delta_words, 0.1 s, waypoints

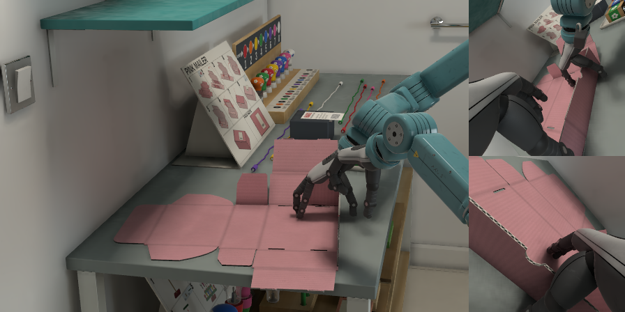R 180 632 1564, 6 100 0, -99 6 14, 96, tips 16 -8 123, 21 106 124, 4 107 125. L 200 527 1371, -16 97 21, 58 26 -77, 64, tips 15 2 125, 18 -98 126, 5 -55 106. Base. Camera 653, -1 30 95, 100 3 0

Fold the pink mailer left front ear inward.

R right 7 down 12 near 1 tipright 3 close 12t500501500i500500500m502482503 L right 0 tipaway 0 open 7t500510499i497493498m501511473 B500500500
